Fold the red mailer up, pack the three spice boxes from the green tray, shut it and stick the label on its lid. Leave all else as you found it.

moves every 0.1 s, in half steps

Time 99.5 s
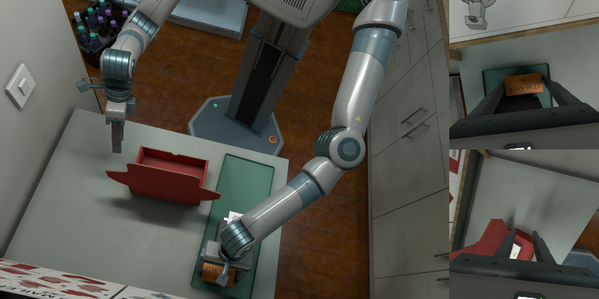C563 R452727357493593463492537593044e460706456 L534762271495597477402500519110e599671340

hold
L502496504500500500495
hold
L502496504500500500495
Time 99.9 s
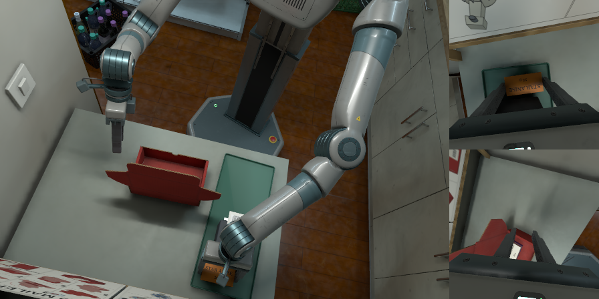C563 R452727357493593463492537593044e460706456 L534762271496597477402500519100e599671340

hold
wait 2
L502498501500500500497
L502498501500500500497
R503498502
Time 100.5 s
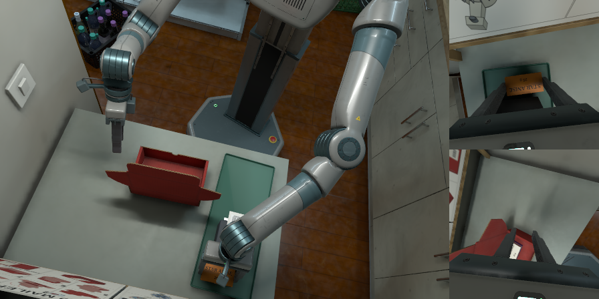C563 R452727357493593463492537593044e460706456 L534762271496597478402500519099e598671340

R503498502
L502498504
hold
hold
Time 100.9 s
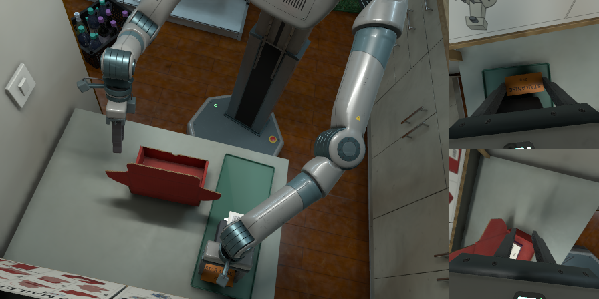C563 R453727357493593463492537593044e460706456 L534762270496597477402500519099e598671340

hold
L502474504
L502446504
L502410501
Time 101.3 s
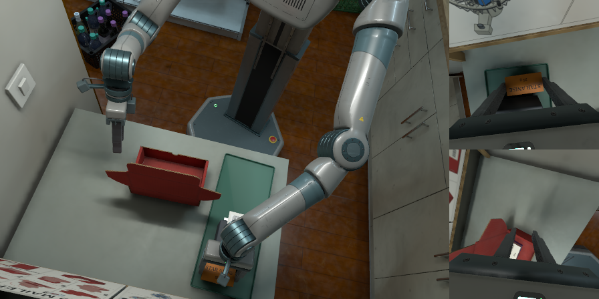C563 R453727357493593463492537593044e460706456 L534757271496597477402500519099e600669339

L502386504
L504372505
L505374514e536444474
L515404541
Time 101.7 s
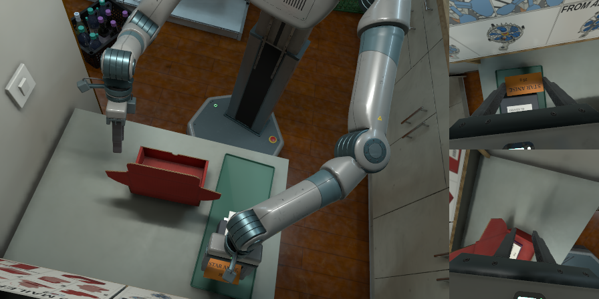C563 R453727357493593463492537593044e460706456 L535740271495597477402500519099e608662335

L528442577
L539474607
L547492623
L549498630502498501500e584518507
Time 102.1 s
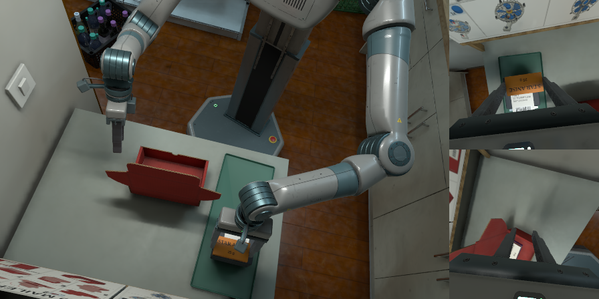C563 R453727357493593463492537593044e460706456 L541733288495597477402500519099e622661333

L548502631e577516509
L547502633e568518512
L547504633501498498500e559518513
L547504633e552518513
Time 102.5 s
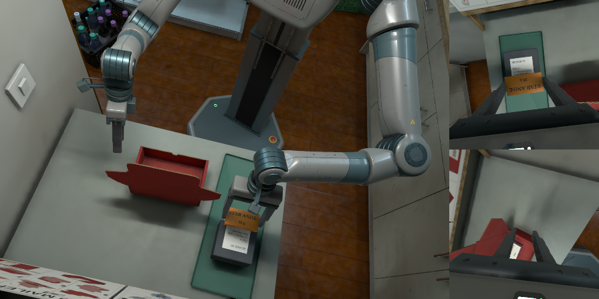C563 R453727357493593463492537593044e460706456 L548733309495597476402500518099e635663335

R500498503e492494497 L547504633e547518514
L540504628503498500500e537520514
L528502622
L501502604
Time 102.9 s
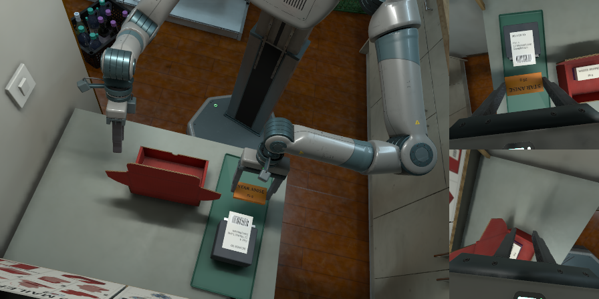C563 R453727357493593463492537593044e459706457 L555733330495597476401499517099e642666337

L471504585
L431504561501498498500
L399502540
L377502527e370516499
